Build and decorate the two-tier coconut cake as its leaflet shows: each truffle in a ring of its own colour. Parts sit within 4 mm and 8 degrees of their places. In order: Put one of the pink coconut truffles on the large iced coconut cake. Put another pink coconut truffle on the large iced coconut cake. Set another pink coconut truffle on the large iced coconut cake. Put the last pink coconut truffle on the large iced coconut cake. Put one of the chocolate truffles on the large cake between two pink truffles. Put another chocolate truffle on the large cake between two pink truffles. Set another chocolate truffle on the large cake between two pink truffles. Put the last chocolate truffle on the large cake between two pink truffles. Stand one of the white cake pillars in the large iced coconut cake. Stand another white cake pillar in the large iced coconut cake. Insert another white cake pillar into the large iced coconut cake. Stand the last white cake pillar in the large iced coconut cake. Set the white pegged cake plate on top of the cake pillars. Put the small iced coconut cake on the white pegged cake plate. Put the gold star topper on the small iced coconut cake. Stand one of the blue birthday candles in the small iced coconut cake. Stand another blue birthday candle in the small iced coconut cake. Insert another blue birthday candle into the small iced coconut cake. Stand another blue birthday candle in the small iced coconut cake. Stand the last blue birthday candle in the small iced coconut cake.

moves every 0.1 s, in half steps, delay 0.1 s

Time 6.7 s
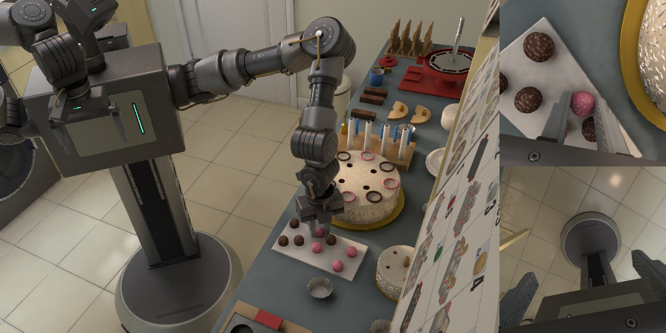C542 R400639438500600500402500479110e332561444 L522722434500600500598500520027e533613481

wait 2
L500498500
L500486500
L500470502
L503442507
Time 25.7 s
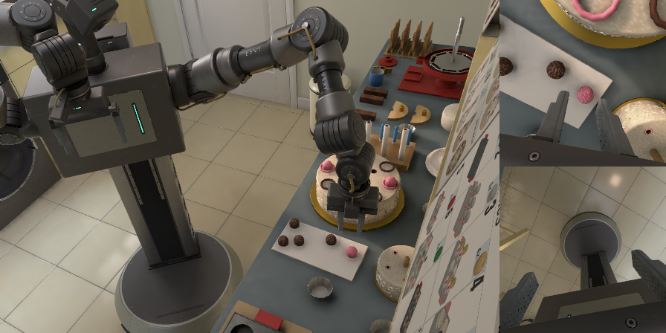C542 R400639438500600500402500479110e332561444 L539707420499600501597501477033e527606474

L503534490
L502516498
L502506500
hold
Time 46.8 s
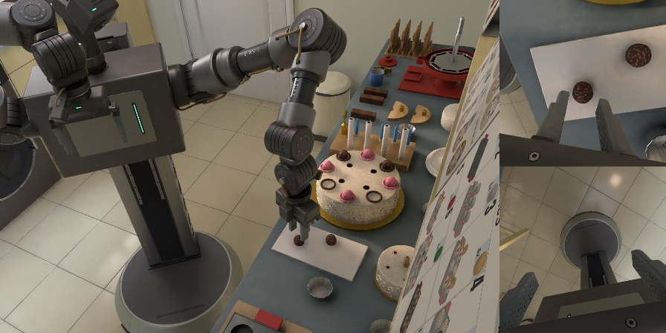C542 R400639438500600500402500479110e332561444 L508715429500600500560500420033e525605473

L502508500
L502518500
L500530500
L500534500
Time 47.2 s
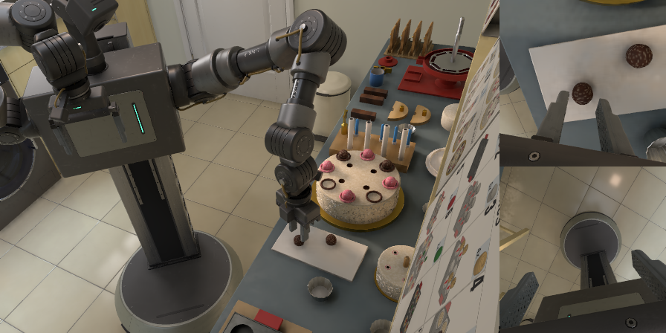C542 R400639438500600500402500479110e332561444 L508716429500600500560500420033e526606473

L498530500
L500522500
hold
hold
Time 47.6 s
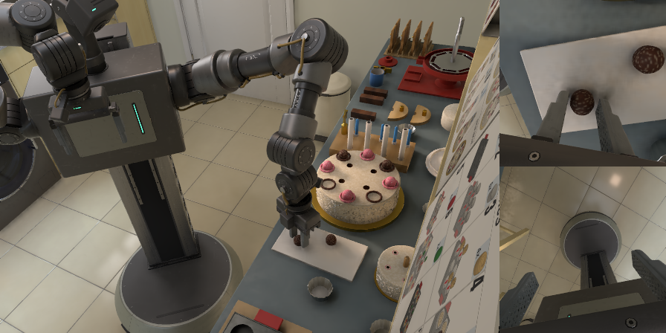C542 R400639438500600500402500479110e332561444 L508722429500600500560500420033e526609470

hold
L500500500500500500497
hold
L500500500500500500497
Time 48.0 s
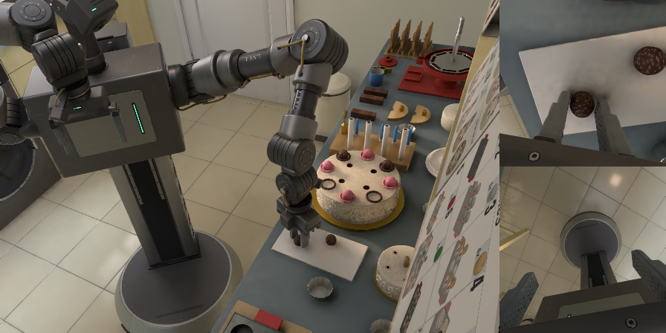C542 R400639438500600500402500479110e332561444 L508722429500600500560500420030e526609470

hold
L498500500500500500497
hold
L500490500
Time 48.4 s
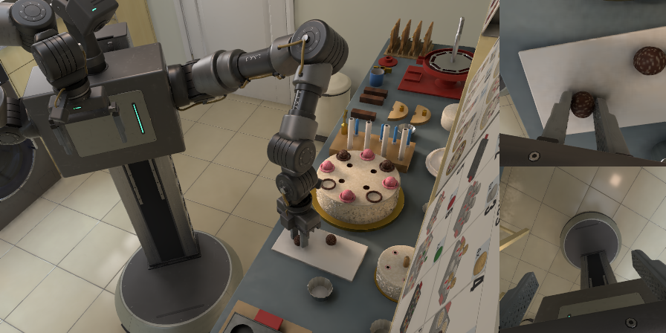C542 R400639438500600500402500479110e332561444 L508722429500600500560500420027e526609470

L500476500
L509454505
L527432510
L556420521
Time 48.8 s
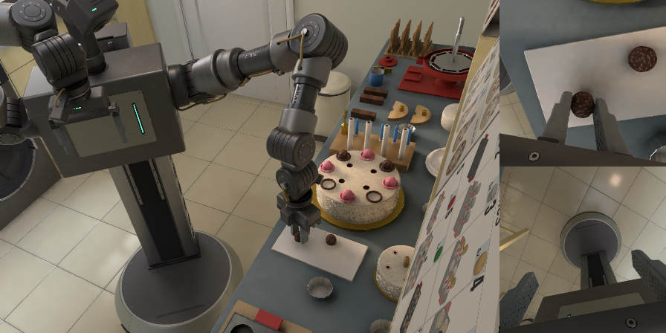C542 R400639438500600500402500479110e332561444 L509717429500600500560500420026e526607472

L581422529
L598432537
L606438536
L609446539
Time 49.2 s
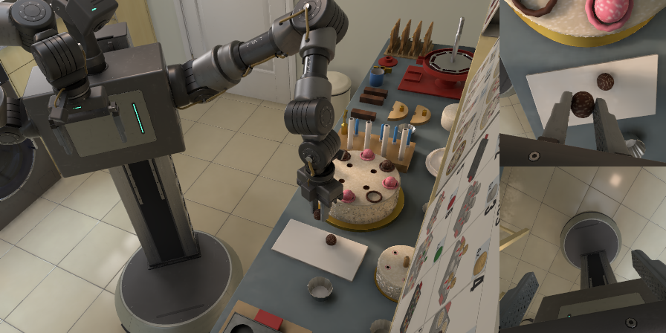C542 R400639438500600500402500479110e332561444 L524703435500600499560500420026e529601486

L611454539
L613468542
L617484540
L606510536
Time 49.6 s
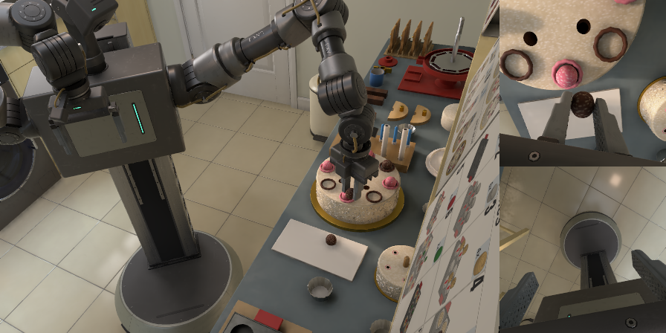C542 R400639438500600500402500479110e332561444 L545695442499600499560500420026e531599498

L575538526
L542550515
L517544507
L504526501500500498500
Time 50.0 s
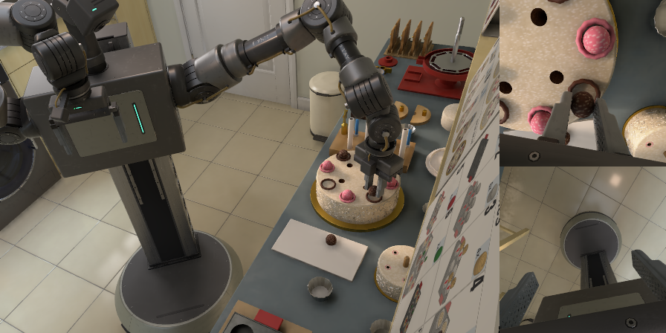C542 R400639438500600500402500479110e332561444 L559701447499600500560500420026e534604499

L498512500
hold
hold
hold
L500500500500500500507
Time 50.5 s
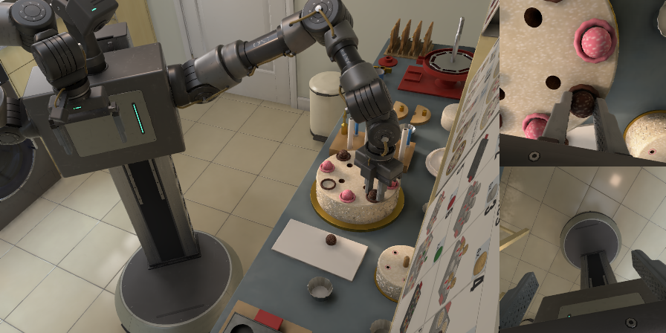C542 R400639438500600500402500479110e332561444 L559704447500600500560500420026e535606498

hold
hold
hold
L498492500
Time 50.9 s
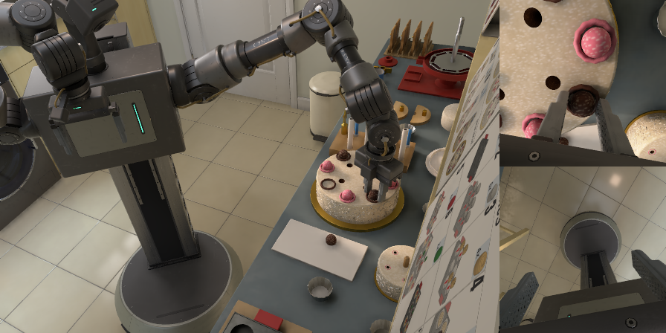C542 R400639438500600500402500479110e332561444 L559704447500600500560500420033e535606498

L498478500
L495458495
L487438492
L463444476
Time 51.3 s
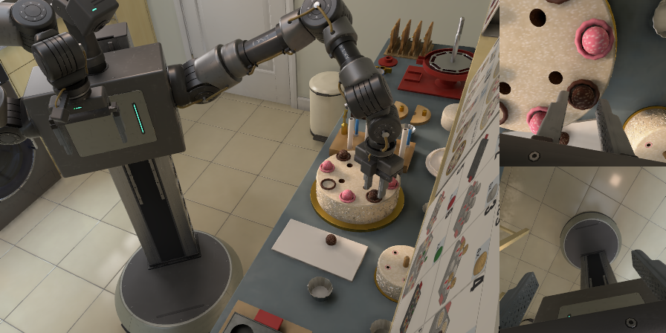C542 R400639438500600500402500479110e332561444 L558699446500600500560500420033e534604499

L432474457
L410510442
L400530436
L406544439
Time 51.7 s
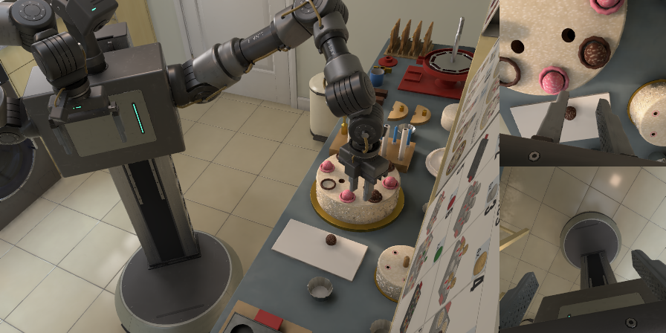C542 R400638439500600500402500479110e332561444 L546695438500600500560500420033e531599495

L413560446
L434570457
L458574473
L478566485
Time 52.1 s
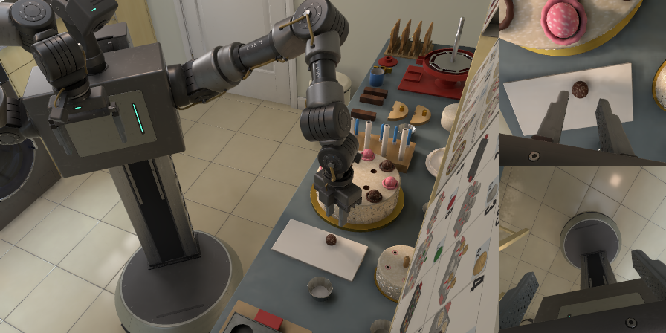C542 R400639438500600500402500479110e332561444 L531706429500600500560500420033e529602483

L491548495
L496528497
hold
hold
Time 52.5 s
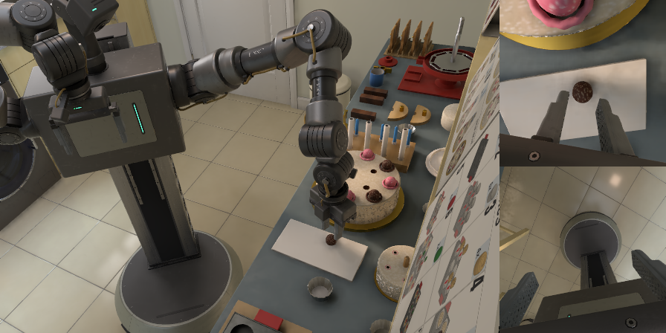C542 R400639438500600500402500479110e332561444 L529715427500600500560500420033e529607478

hold
hold
L502508502
L502516502
L500530500
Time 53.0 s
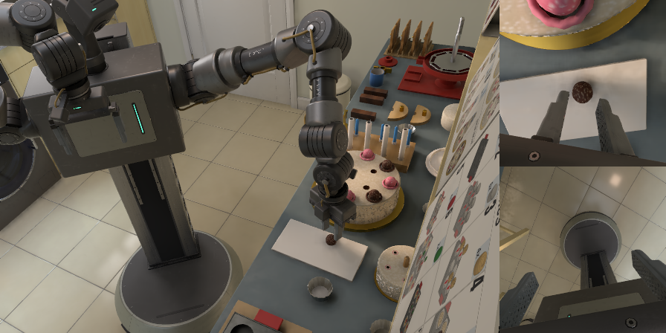C542 R400639438500600500402500479110e332561444 L529715427500600500560500420033e530608478

L500536500
L500532500
L500522500
hold
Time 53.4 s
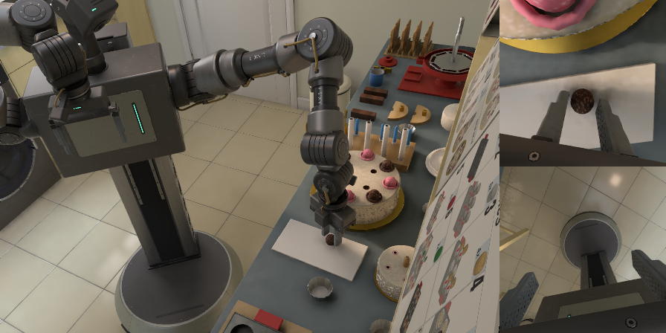C542 R400639438500600500402500479110e332561444 L529721427500600500560500420033e530611476

hold
hold
L500500500500500500497
hold
hold
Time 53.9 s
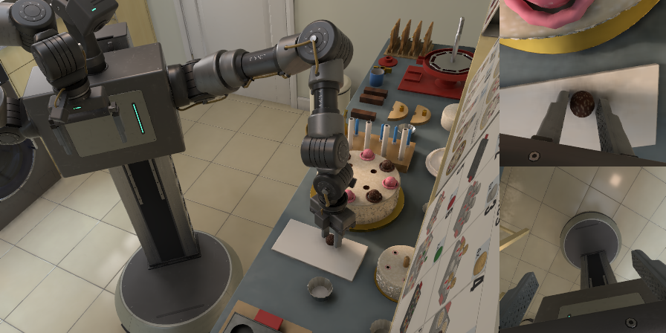C542 R400639438500600500402500479110e332561444 L529722427500600500560500420033e530612475

hold
L500498500500500500497
hold
L500498500500500500497
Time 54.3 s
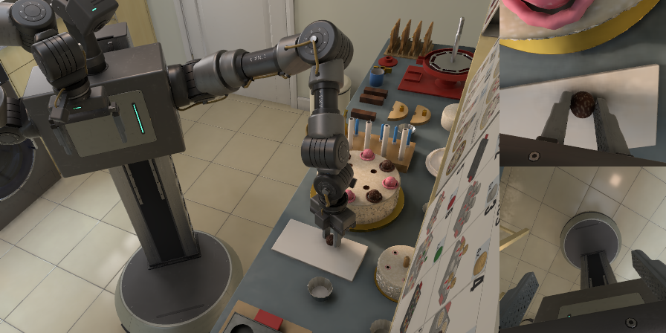C542 R400639438500600500402500479110e332561444 L529723427500600500560500420027e530612475

hold
L498492500
L498482502
L499458504
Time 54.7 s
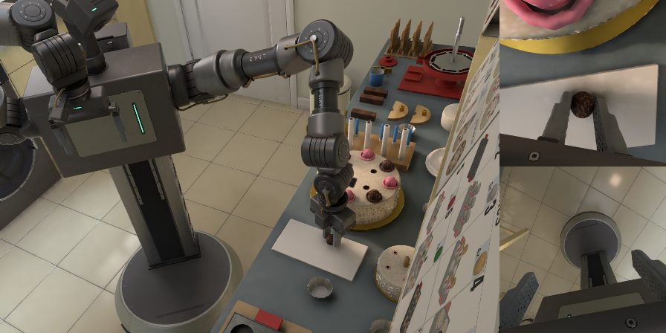C542 R400639438500600500402500479110e332561444 L529722427500600500560500420026e530612476

L500432512
L501414533
L503416561
L505428586
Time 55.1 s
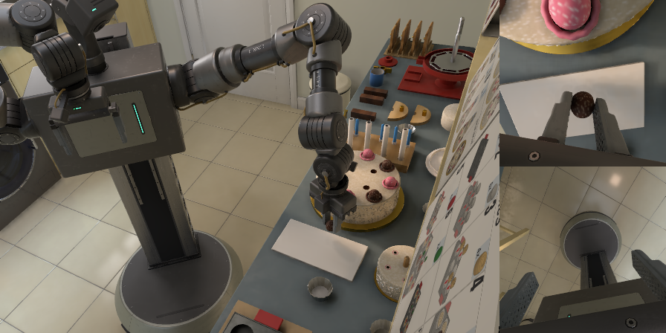C542 R400639438500600500402500479110e332561444 L529709431500600500560500420026e530606482

L507438598
L508450606
L508466606
L506492594
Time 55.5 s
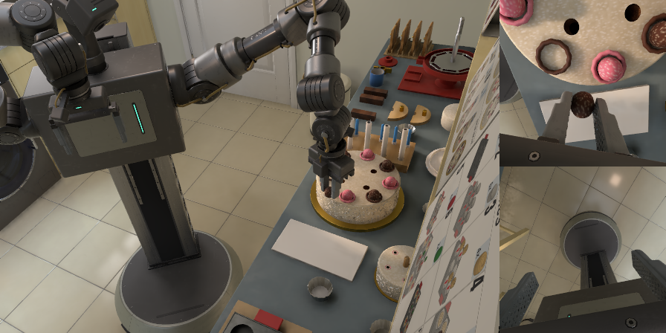C542 R400639438500600500402500479110e332561444 L531698449500600499560499420026e533601503

L504522567
L502540539
L502540516
L501526504
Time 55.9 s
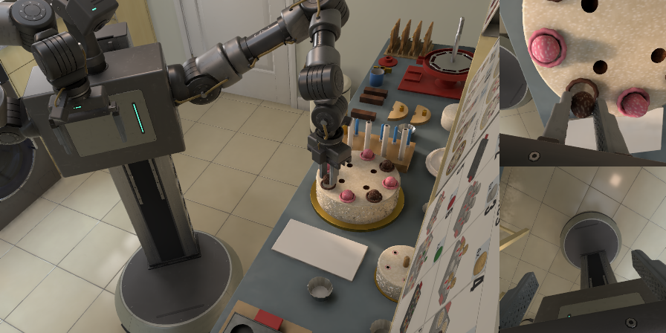C542 R400638439500600500402500479110e332561444 L531701461500600499560500420026e536606517

hold
hold
hold
hold
